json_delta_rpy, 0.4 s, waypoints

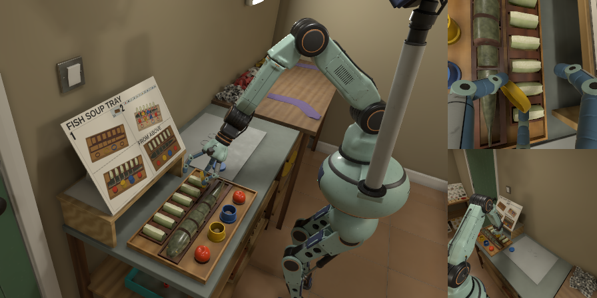R 471 343 115, 27 49 -83, 87 -49 -1, 75, tips 0 -31 147, 50 29 147, -40 26 148. Base. Camera 93 1206 885, 27 -78 -56, -91 -40 11

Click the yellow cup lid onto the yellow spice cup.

{"arm": {"position": {"x": 44.8, "y": -108.0, "z": 0.4}, "rotation": {"roll": 12.5, "pitch": -15.6, "yaw": 18.2}, "grip": 0.42, "thumb": {"thumb_x": 0.0, "thumb_y": 5.8, "thumb_z": -1.6}, "index": {"index_x": 0.3, "index_y": 0.1, "index_z": 0.0}, "middle": {"middle_x": 5.7, "middle_y": -6.4, "middle_z": -1.4}}}
